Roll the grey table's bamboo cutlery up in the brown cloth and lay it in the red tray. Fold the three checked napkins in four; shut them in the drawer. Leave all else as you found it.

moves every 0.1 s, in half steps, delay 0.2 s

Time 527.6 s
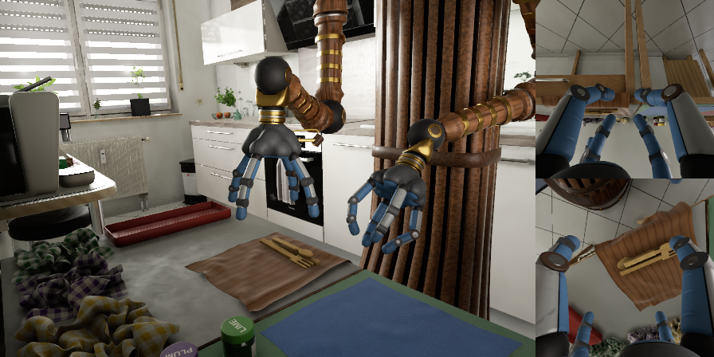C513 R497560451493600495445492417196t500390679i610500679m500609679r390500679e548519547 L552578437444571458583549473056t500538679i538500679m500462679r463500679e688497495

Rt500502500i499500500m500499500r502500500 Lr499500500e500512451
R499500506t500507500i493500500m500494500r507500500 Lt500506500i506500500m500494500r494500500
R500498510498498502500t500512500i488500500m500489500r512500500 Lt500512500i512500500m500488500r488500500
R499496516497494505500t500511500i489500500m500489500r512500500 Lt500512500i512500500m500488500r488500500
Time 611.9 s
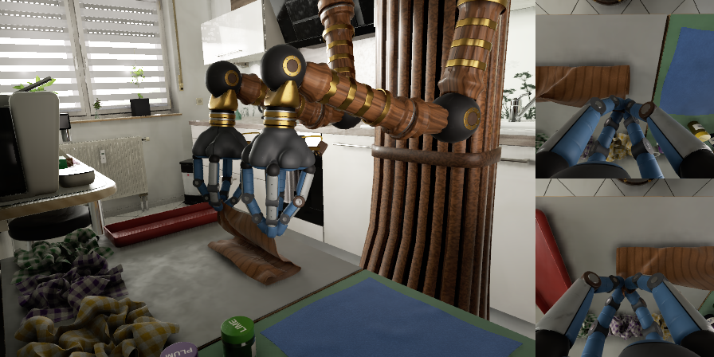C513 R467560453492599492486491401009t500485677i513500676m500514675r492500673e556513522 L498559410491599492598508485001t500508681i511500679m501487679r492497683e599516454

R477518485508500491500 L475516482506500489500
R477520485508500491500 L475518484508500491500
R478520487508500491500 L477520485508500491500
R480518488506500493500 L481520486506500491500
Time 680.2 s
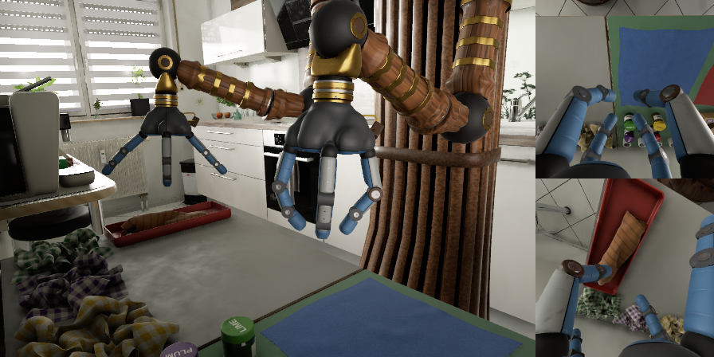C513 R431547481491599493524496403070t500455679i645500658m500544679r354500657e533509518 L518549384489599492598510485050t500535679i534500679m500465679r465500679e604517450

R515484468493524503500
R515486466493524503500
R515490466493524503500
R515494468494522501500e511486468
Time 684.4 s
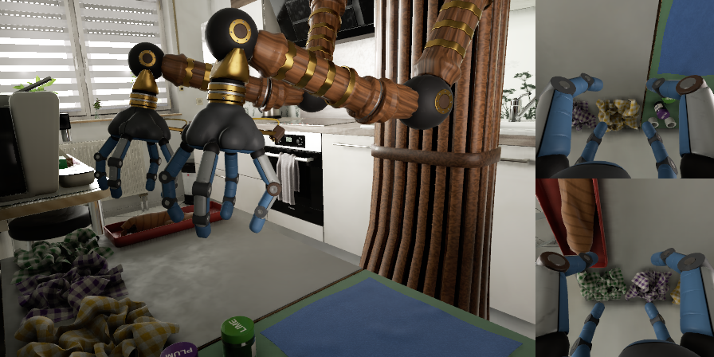C513 R420547451482597486487484402129t500425679i574500679m500574679r426500679e530498500 L474547390485598488598514485109t500565679i564500679m500436679r436500679e579507441

R486512491 L452510512497500503500
R486510491498500502500 L453510510497500505500
R487510493 L459510510
R489510494 L465508511499502504500
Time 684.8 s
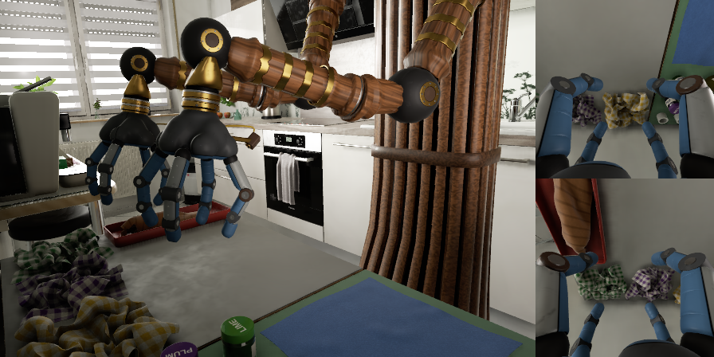C513 R416549448481597486487483402130t500425679i575500679m500574679r425500679e527496498 L463549392483598487598515485109t500565679i564500679m500436679r436500679e572503440

R493506496 L472506508
R496506499 L483506505498500502500
hold
L499500504
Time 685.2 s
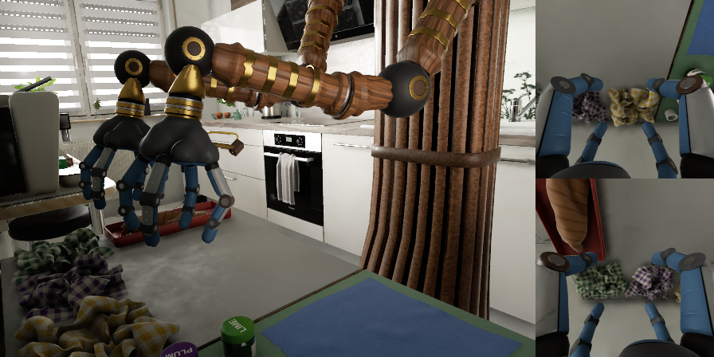C513 R413551446481597485487483402130t500425679i575500679m500574679r425500679e525494497 L455551393481597486597517484109t500565679i564500679m500436679r436500679e567500440

hold
hold
R500500502t500503500i497500500m500497500r503500500 Lt500497500i497500500m500503500r503500500
R498500502t500508500i492500500m500492500r508500500 L500500502t500492500i492500500m500508500r508500500
R496500499500500498500t500512500i488500500m500488500r512500500 L497498503502500498500t500488500i488500500m500512500r512500500
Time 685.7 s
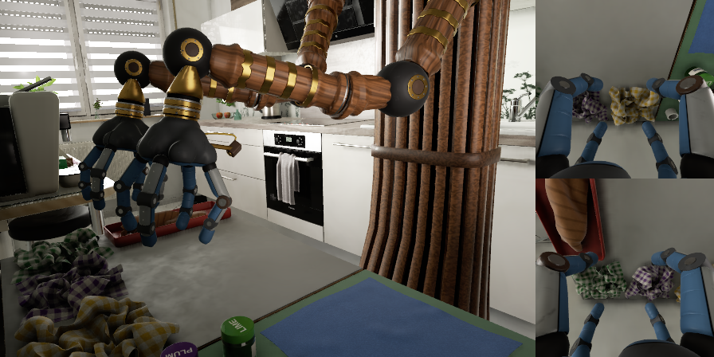C513 R413551446481597485487483402130t500425679i575500679m500574679r425500679e525495497 L455551393481597486597517484109t500565679i564500679m500436679r436500679e567500440

R495500495502500498500t500512500i488500500m500488500r512500500 L495498503t500488500i488500500m500512500r512500500
R493500492502500498500t500512500i488500500m500488500r512500500 L493500503500500498500t500488500i488500500m500512500r512500500
R493500494503500497500t500512500i488500500m500488500r512500500 L493500503500500498500t500488500i488500500m500512500r512500500
R493500496t500513500i488500500m500488500r512500500 L493498503502500498500t500488500i488500500m500512500r512500500
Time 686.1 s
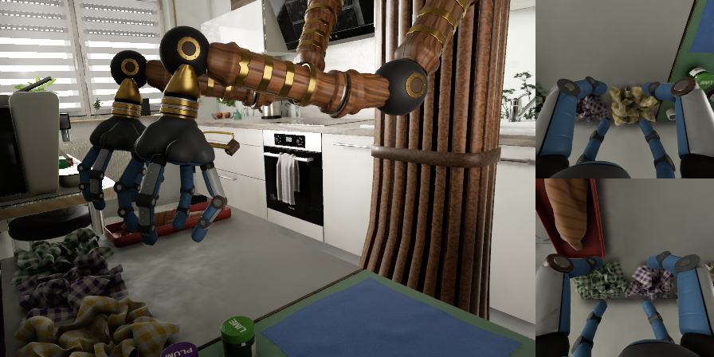C513 R412551445482597486487484402104t500439679i562500679m500562679r438500679e522492495 L454551393482597487597516484083t500551679i552500679m500448679r448500679e565498439

R493498494501500496500t500513500i488500500m500487500r513500500 L494498501503500497500t500488500i488500500m500512500r512500500
R493498494t500511500i488500500m500487500r513500500 L496498501t500499500i496500500m500505500r505500500
R493498494502502498500t500506500i495500500m500494500r506500500 L495498503500500498500t500496499i493500498m500506498r507500498
R495500493503502497500t500503500i494500500m500495500r505500500 L493498505500500498500t500497500i497500500m500502500r503500500
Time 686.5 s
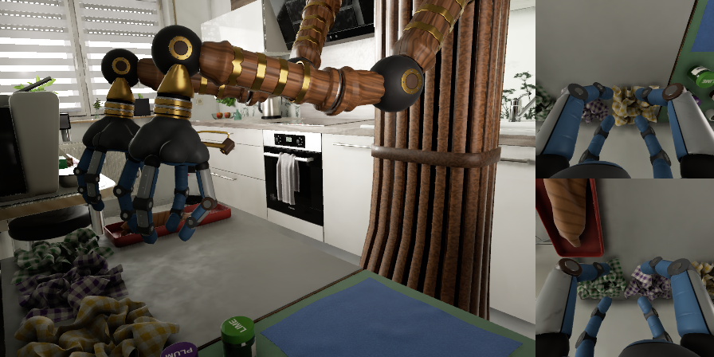C513 R410551443484598488487486402076t500453679i550500679m500549679r451500679e519490494 L452551393483598488598515485057t500537679i539500679m500461679r461500679e563496438

R493500492503500497500t500504499i496500499m500496499r505500499 L493498503502500498500t500495500i496500500m500504500r504500500
R493500494503500497500t500507498i491500497m500491497r509500497e463462480 L493500503503500497500t500497500i497500501m500503501
R493498494t500500499i498500500m500499500r501500500 L493500503t500497498i495500498m500505498r505500498
R493498492502500498500t500497501i501500501 L493498503500500498500t500492496i488500495m500511495r512500495
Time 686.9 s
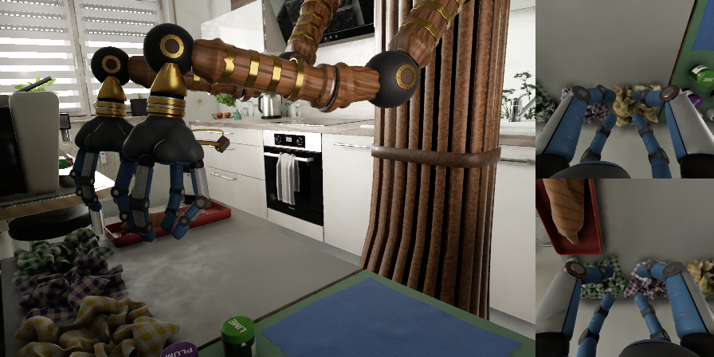C513 R409551441487599490486488402061t500460679i541500679m500541679r459500679e516486492 L451550393485598489598513485048t500533679i534500679m500465679r466500679e560494437

R493498494503500497500 L495496503502500498500t500499500i498500499m500502499r502500499
R493498494 L495498503502500498500t500498500i496500499m500505499r504500499
R495500495501500496500m500501500 L493500503500500498500t500496498i493500497m500507497r507500497
R495500493503500497500 L493498503501500496500t500503502i505500503m500496503r495500503
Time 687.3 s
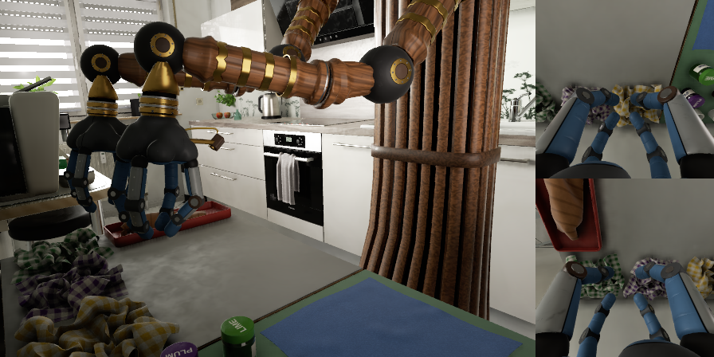C513 R406550439489599492486491401060t500460679i540500679m500539679r461500679e511481489 L449550393487599491598511485036t500528677i526500676m500473676r473500676e557491436

R493500494503500497500 L494498501
R493500494 L496498501502500498500
R495496495500500498500 L495498503502500498500i503500501m500497501
R497498497503500497500 L495496503500500498500r499500500
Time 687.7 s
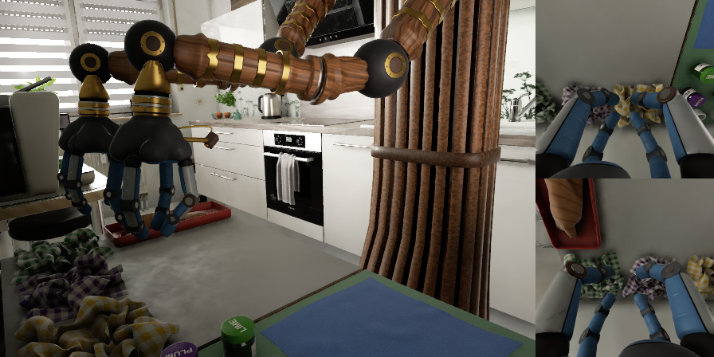C513 R405550436492599494485493401061t500460679i540500679m500540679r460500679e506477488 L447550393489599492598509485041t500531679i530500679m500470679r470500679e554489435

R497500497 L495498503500500498500
R497500497500500498500
R500500500 L500500502500500498500
hold
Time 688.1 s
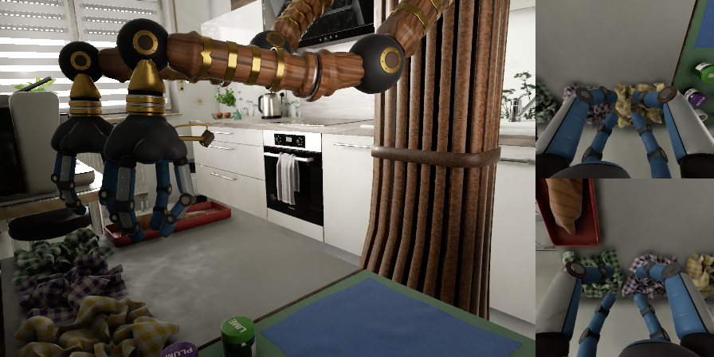C513 R403550435494600495486495401061t500460679i540500679m500540679r460500679e502473487 L446550393491599493599508485043t500531679i531500679m500469679r469500679e552487435

hold
hold
R503506505 L501504504
R501518504e467488499 L501518504e482494488
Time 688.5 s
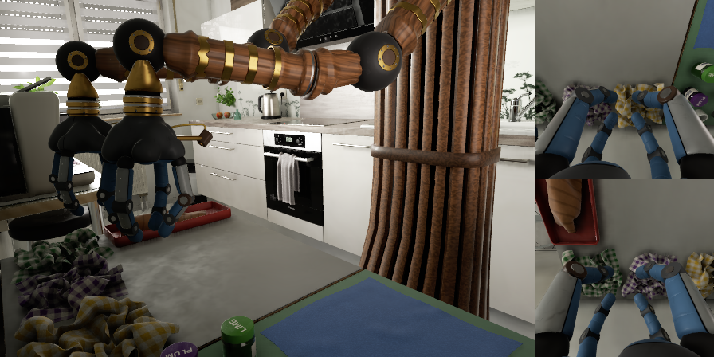C513 R403550434494600496486495401061t500460679i540500679m500540679r460500679e502473487 L446550393492599494599507485043t500531679i531500679m500469679r469500679e551486435

R501534504e468506497 L502534502e482512488
R503546505e469516500 L502546502e482522488
R503548503e467516503 L500548502e482520488
R503544503e467516503 L502544502e484518488
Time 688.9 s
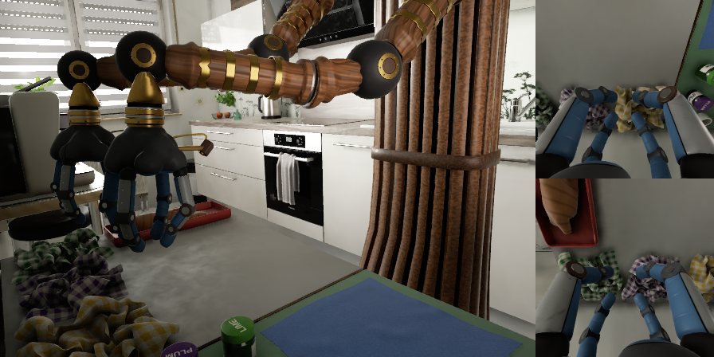C513 R403555434494600495485495401061t500460679i540500679m500540679r460500679e502476487 L446555393492599494599507485043t500531679i531500679m500469679r469500679e551490435

R503536507e469514500 L502534502e484518488
R503522505e472510498 L503520503e482514488
R503506503
hold
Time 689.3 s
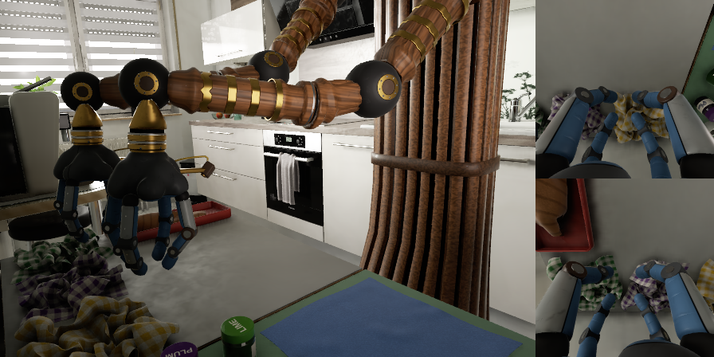C513 R403565434494600496485495401061t500460679i540500679m500540679r460500679e502486487 L446564393492599494599508485043t500531679i531500679m500469679r469500679e551499435

hold
L501502504
hold
R502502502t500506500i495500500m500495500r505500500 Lt500494500i495500500m500505500r505500500
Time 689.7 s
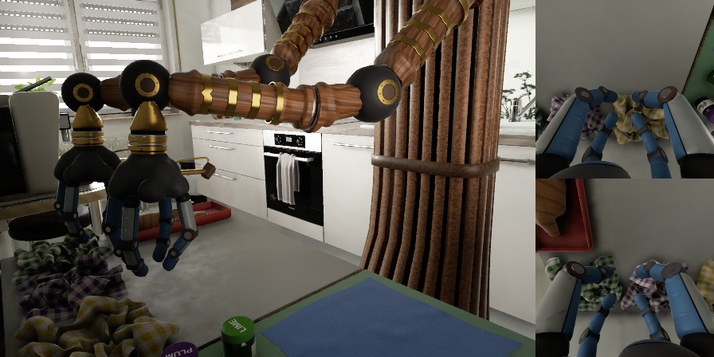C513 R403564434494600495486495401061t500460679i540500679m500540679r460500679e502488487 L446565393491599494599508485043t500531679i531500679m500469679r469500679e551501435

R504502499500496500500
R505502495502490500500t500506500i495500500m500495500r506500500 L502500502t500494500i494500500m500506500r505500500
R506504489502486500500t500506500i495500500m500495500r506500500 L500500502t500494500i494500500m500506500r505500500
R505504487500482500500t500506500i495500500m500495500r505500500 L500498500t500494500i494500500m500506500r505500500
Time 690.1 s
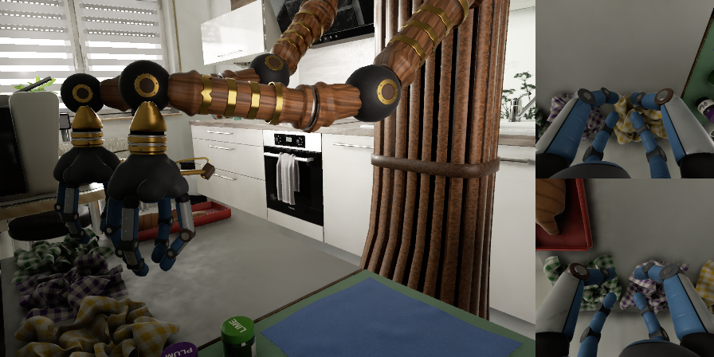C513 R403565433494600496488495401051t500465679i536500679m500536679r464500679e502488487 L446565393492599494599507485034t500526679i527500679m500472679r472500679e551501435

R507504485500478500500t500506500i495500500m500495500r506500500 L500498500502502500500t500494500i494500500m500506500r506500500
R508506483502476500500t500506500i495500500m500495500r506500500 L500500502t500494500i494500500m500506500r506500500
R508506483502476502500t500506500i495500500m500495500r506500500 L498500502500500498500t500494499i494500499m500506499r506500499
R507506487500476502500t500506500i495500500m500495500r506500500 Lt500494499i493500499m500507499r506500499
